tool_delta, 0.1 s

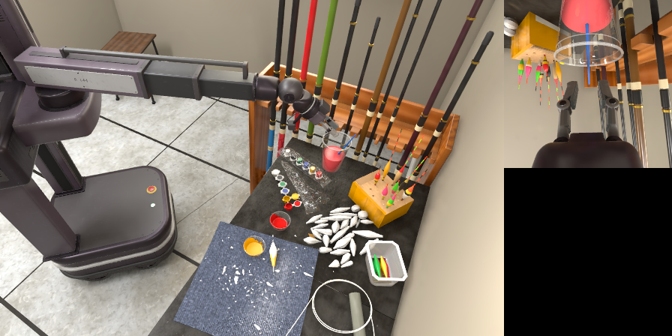R 253 672 777, 75 65 -13, 16 1 99, 26. Camera 841, 0 74 68, 100 1 0

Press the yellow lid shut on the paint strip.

R522498465501496494500
